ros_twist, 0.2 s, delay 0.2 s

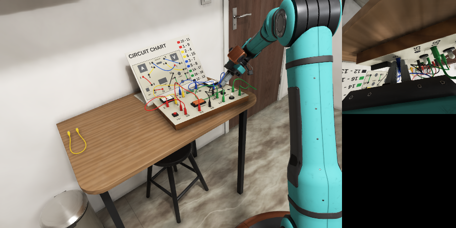R 794 -29 815, -8 75 -65, -99 -10 0, 10. Base. Camera -186 347 1298, 85 -7 -52, -17 -97 -15

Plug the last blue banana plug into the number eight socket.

twist: {linear: {x: -0.002, y: 0.001, z: 0.001}, angular: {x: -0.01, y: 0.01, z: 0.00}}
gripper: {position: 0.025}
cmd_vel: {linear: {x: 0.000, y: 0.000}, angular: {z: 0.00}}
